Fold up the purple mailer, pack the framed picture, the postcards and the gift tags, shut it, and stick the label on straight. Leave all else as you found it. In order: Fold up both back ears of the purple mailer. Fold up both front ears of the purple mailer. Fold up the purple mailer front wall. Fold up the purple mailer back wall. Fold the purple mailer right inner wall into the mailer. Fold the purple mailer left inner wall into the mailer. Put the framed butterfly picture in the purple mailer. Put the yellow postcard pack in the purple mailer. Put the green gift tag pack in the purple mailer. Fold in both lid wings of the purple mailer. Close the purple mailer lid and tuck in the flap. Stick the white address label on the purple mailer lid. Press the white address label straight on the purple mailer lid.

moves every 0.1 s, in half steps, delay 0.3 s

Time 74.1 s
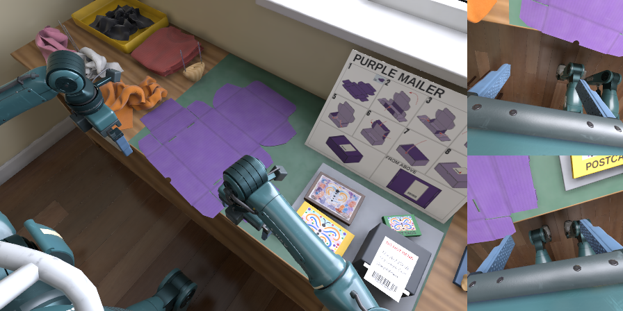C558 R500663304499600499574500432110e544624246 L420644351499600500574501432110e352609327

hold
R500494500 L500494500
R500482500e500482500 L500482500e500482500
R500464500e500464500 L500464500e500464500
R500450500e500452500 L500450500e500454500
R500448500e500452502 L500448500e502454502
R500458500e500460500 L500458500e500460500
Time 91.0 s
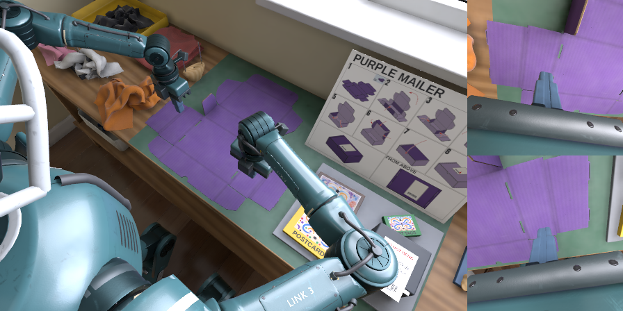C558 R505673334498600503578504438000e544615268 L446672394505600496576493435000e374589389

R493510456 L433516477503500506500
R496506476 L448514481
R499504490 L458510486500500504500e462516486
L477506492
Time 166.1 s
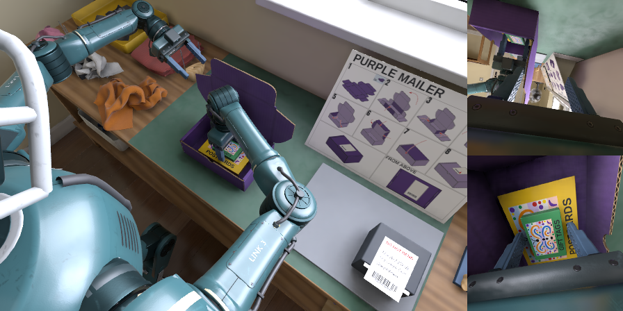C558 R489681365500600500441500419070e519624297 L467650417568550446562500578067e383612389

R559430446514500523500 L523500447e469494495
R581460427519500532500 L542500455
R592476418522500536500 L552500460
R594476418524500536500 L554500460
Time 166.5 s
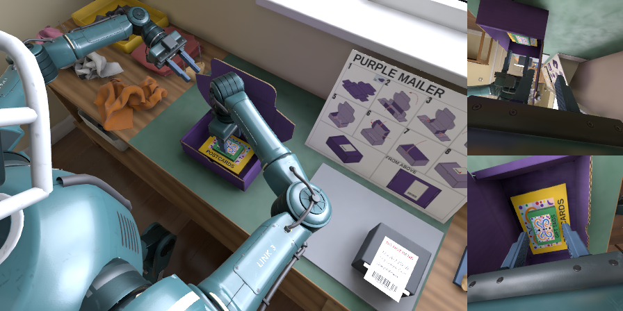C558 R492665362496600504441501419055e526619293 L466650409569550447561500579031e373613388

R594474438526500539500 L547500465
R597474462531500545500 L541500470
R599472488533500549500 L534502476
R594470510533500549500 L526500481500500500470
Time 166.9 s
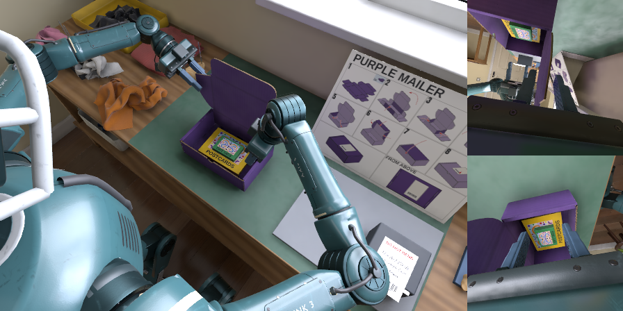C558 R510658345473594520441500419055e543623264 L475650399569550447560500580030e375613388

R585474547531500543500 L515500490
R570482577524500534500
R552488591517500524500
R535492587512500515500
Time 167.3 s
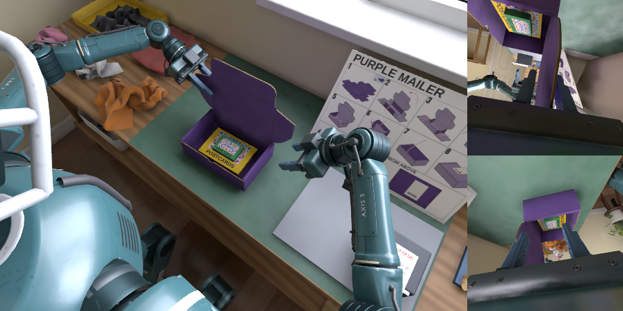C558 R533651342442570542441500419055e545627250 L483650394569550447561500580021e379614388

R523496570509500509500
R518498552505500506500
R509498529
R501500512500500500500
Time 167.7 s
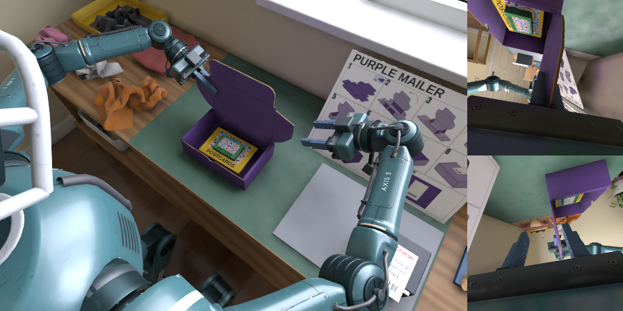C558 R544648360431552550441500419055e540623272 L483650393569550447561500580003e379614388

R500502502
hold
hold
hold
